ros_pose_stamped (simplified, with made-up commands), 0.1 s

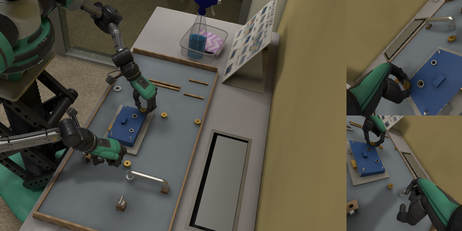R 451 -236 862, 1 0 -100, 82 57 1, 17, tips 17 25 106, 17 69 108, 6 43 74, -10 40 66, -22 39 59. L 464 68 820, 1 1 -100, -97 24 0, 16, tips 15 -28 124, 24 -60 125, 7 -58 125, -10 -42 56, -22 -41 51. Base. Camera 766 -883 1838, -13 68 -72, 96 27 8
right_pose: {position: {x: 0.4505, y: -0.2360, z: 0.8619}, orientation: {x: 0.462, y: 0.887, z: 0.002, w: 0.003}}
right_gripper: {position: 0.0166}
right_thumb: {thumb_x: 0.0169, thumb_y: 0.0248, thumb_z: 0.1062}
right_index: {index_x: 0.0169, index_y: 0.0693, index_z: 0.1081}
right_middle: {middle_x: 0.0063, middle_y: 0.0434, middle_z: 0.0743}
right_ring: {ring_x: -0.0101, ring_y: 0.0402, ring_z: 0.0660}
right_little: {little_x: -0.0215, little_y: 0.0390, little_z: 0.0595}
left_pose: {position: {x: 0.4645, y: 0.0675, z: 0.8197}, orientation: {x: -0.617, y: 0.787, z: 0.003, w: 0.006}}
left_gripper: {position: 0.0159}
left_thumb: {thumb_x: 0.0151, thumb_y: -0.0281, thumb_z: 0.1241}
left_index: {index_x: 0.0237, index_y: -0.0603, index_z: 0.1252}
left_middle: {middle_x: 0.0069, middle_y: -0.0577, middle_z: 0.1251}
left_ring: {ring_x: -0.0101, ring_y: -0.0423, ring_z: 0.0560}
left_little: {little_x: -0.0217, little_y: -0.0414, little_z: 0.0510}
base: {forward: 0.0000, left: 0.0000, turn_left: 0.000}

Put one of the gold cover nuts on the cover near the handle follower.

right_pose: {position: {x: 0.4507, y: -0.2358, z: 0.8618}, orientation: {x: 0.462, y: 0.887, z: 0.002, w: 0.003}}
right_gripper: {position: 0.0171}
right_thumb: {thumb_x: 0.0169, thumb_y: 0.0247, thumb_z: 0.1062}
right_index: {index_x: 0.0167, index_y: 0.0693, index_z: 0.1081}
right_middle: {middle_x: 0.0063, middle_y: 0.0434, middle_z: 0.0738}
right_ring: {ring_x: -0.0101, ring_y: 0.0402, ring_z: 0.0659}
right_little: {little_x: -0.0212, little_y: 0.0391, little_z: 0.0593}
left_pose: {position: {x: 0.4647, y: 0.0674, z: 0.8194}, orientation: {x: -0.586, y: 0.811, z: 0.003, w: 0.006}}
left_gripper: {position: 0.0008}
left_thumb: {thumb_x: 0.0155, thumb_y: -0.0439, thumb_z: 0.1198}
left_index: {index_x: 0.0224, index_y: -0.0531, index_z: 0.1229}
left_middle: {middle_x: 0.0057, middle_y: -0.0501, middle_z: 0.1218}
left_ring: {ring_x: -0.0102, ring_y: -0.0425, ring_z: 0.0557}
left_little: {little_x: -0.0211, little_y: -0.0405, little_z: 0.0518}
base: {forward: 0.0000, left: -0.0001, turn_left: 0.000}
